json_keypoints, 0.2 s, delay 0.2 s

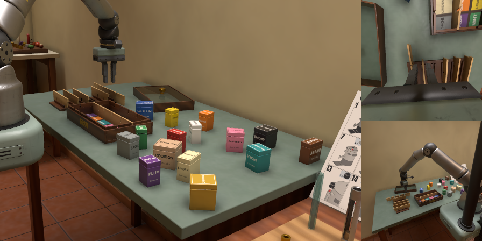R 515 375 105, -1 0 -100, -100 -3 1, 20. Base. Camera -101 -936 411, 56 77 -31, 81 -58 4
{"arm": {"points": [516.1, 374.7, 224.8, 535.4, 375.1, 104.7, 495.5, 374.0, 104.9]}, "base": [0.0, 0.0, 0.000]}

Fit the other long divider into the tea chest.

{"arm": {"points": [547.9, 449.4, 210.8, 567.7, 450.5, 90.8, 527.9, 449.3, 90.8]}, "base": [0.0, -0.1, 0.000]}
